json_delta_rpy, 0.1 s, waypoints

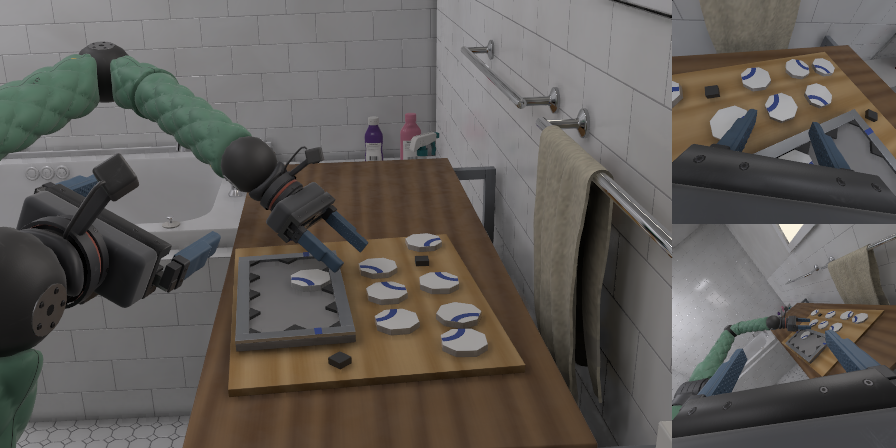R 629 -50 1150, 8 99 -10, 91 -12 -41, 110. L 706 430 915, 78 -22 -59, -28 -96 -1, 73. Base. Camera 949 -695 1404, -21 91 -36, 98 21 -4

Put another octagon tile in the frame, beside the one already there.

{"right": {"position": {"x": -0.2, "y": 0.1, "z": 0.2}, "rotation": {"roll": 0.1, "pitch": -0.1, "yaw": 0.0}}, "left": {"position": {"x": 44.2, "y": 10.4, "z": -0.1}, "rotation": {"roll": -0.3, "pitch": -0.5, "yaw": 8.4}}}
